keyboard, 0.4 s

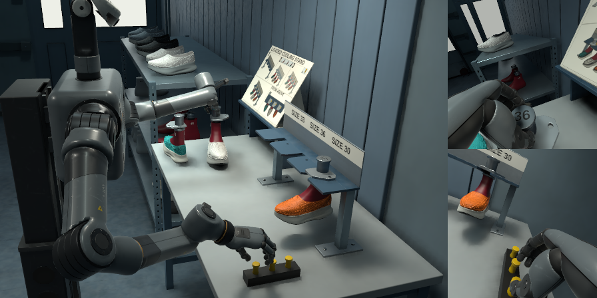R 103 746 1039, 26 92 28, 96 -27 0, 34, tips 17 22 124, 26 72 125, 6 72 124, -15 72 121. L -26 617 1945, 35 91 22, 35 9 -93, 33, tips 17 -22 123, 26 -72 125, 6 -71 125, -14 -67 121. Base. Camera 834, 1 38 92, 100 -2 0

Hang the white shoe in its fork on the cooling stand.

L> a1 x18 thumb 3 -25 -11 index -1 15 -5 middle 0 10 -2 ring 0 2 0
